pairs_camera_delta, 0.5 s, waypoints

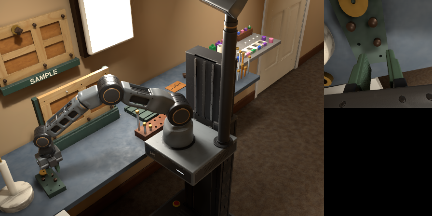R -476 272 1526, 5 83 56, 78 -38 49, 28. Base. Camera 1964, -5 -83 -56

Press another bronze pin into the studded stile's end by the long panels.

position x=+2 y=+45 z=+30 | base forward=+0 left=+0 turn_left=+0.0
